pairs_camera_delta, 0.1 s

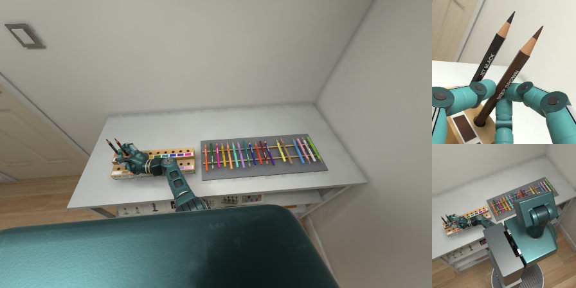R -413 22 744, -76 -50 42, 65 -60 47, 8, tips 0 -19 153, 8 4 153, -8 4 153. Base. Head 85 52. Camera 717, 0 -62 -79

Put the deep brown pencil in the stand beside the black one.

position x=+0 y=+0 z=+0 grip=-1 thumb thumb_x=+0 thumb_y=-9 thumb_z=+0 index index_x=-1 index_y=+0 index_z=+0 middle middle_x=+1 middle_y=+0 middle_z=+0 | head pan=-0.1 tilt=+0.0
